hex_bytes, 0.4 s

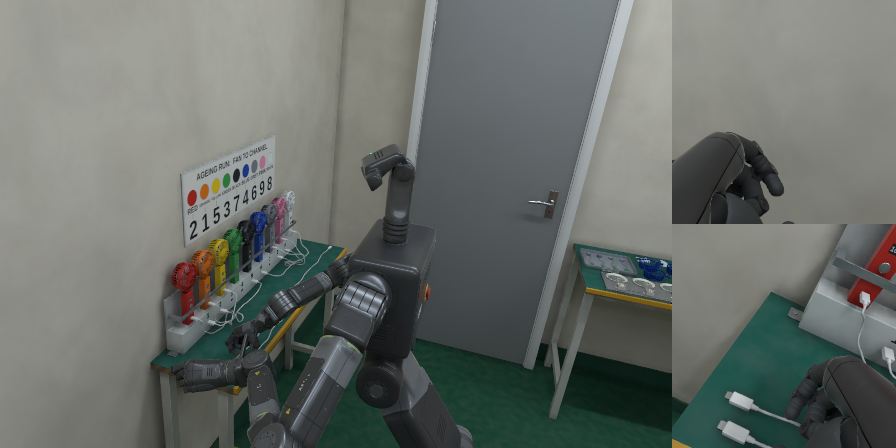R -228 985 1254, -9 96 -26, -94 0 35, 12, tips 18 28 107, 17 66 108, 6 44 74, -10 40 66, -21 39 60. L -322 863 1022, -53 66 53, 84 34 42, 12, tips 17 -28 107, 17 -66 108, 7 -43 74, -10 -41 66, -21 -39 59. Base. Camera 1023, 3 38 92, 100 -7 0

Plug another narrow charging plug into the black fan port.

88C7FB8F48019BB815DEE800800800800800800800800800800800800800800800800800800800800800E02800800800800800800800800800800800800800800800800800800
